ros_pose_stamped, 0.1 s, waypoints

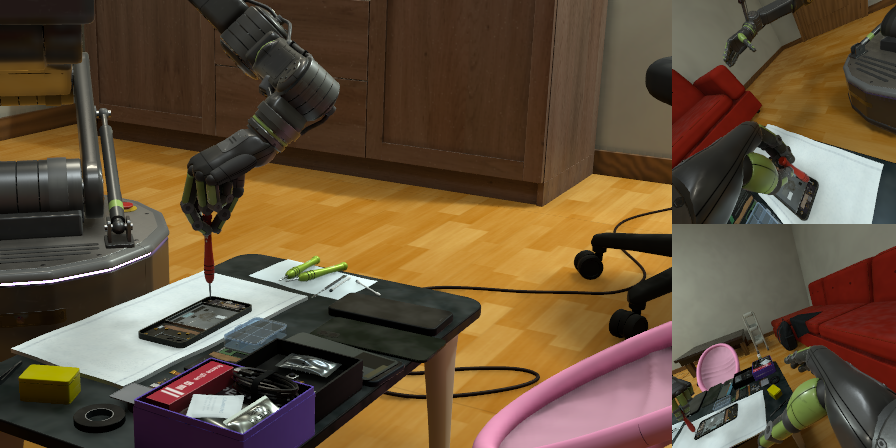R 580 -169 519, 6 86 -50, 97 6 22, 96, tips 15 -12 123, 21 106 124, 4 106 125, -13 107 122, -28 104 102. L 523 263 390, -10 -11 -99, -11 99 -10, 0, tips 14 -40 124, 24 -56 125, 6 -54 125, -11 -43 56, -22 -42 51. Camera 1878 70 796, -93 25 -28, 26 97 2
right_pose: {position: {x: 0.5797, y: -0.1690, z: 0.5187}, orientation: {x: -0.551, y: -0.668, z: -0.407, w: 0.291}}
right_gripper: {position: 0.0960}
right_thumb: {thumb_x: 0.0149, thumb_y: -0.0120, thumb_z: 0.1231}
right_index: {index_x: 0.0211, index_y: 0.1056, index_z: 0.1242}
right_middle: {middle_x: 0.0039, middle_y: 0.1063, middle_z: 0.1253}
right_ring: {ring_x: -0.0125, ring_y: 0.1067, ring_z: 0.1216}
right_little: {little_x: -0.0282, little_y: 0.1043, little_z: 0.1022}
left_pose: {position: {x: 0.5230, y: 0.2625, z: 0.3904}, orientation: {x: 0.052, y: -0.996, z: 0.051, w: 0.055}}
left_gripper: {position: 0.0000}
left_thumb: {thumb_x: 0.0143, thumb_y: -0.0400, thumb_z: 0.1236}
left_index: {index_x: 0.0245, index_y: -0.0556, index_z: 0.1252}
left_middle: {middle_x: 0.0062, middle_y: -0.0539, middle_z: 0.1247}
left_ring: {ring_x: -0.0106, ring_y: -0.0433, ring_z: 0.0559}
left_little: {little_x: -0.0221, little_y: -0.0418, little_z: 0.0511}

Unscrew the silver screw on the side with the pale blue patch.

right_pose: {position: {x: 0.5789, y: -0.1684, z: 0.5192}, orientation: {x: -0.551, y: -0.668, z: -0.407, w: 0.291}}
left_pose: {position: {x: 0.5209, y: 0.2640, z: 0.3884}, orientation: {x: 0.240, y: -0.968, z: 0.052, w: 0.043}}
left_thumb: {thumb_x: 0.0159, thumb_y: -0.0495, thumb_z: 0.1204}
left_index: {index_x: 0.0225, index_y: -0.0498, index_z: 0.1233}
left_middle: {middle_x: 0.0060, middle_y: -0.0501, middle_z: 0.1229}
left_ring: {ring_x: -0.0108, ring_y: -0.0436, ring_z: 0.0555}
left_little: {little_x: -0.0216, little_y: -0.0418, little_z: 0.0511}
